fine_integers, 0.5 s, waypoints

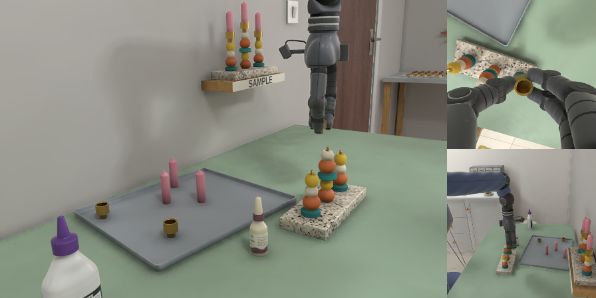R 610 -420 170, 1 0 -100, 7 -100 0, 14, tips 0 -19 176, 15 17 178, -15 18 178. Base. Camera 461 391 343, 40 -87 -27, -91 -41 -4
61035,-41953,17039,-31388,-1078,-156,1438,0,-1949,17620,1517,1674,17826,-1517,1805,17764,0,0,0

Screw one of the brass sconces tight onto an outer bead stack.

56547,-41791,16966,-31232,-2865,94,14,0,-904,17221,1517,667,17448,-1517,1105,17537,-2,-2,2
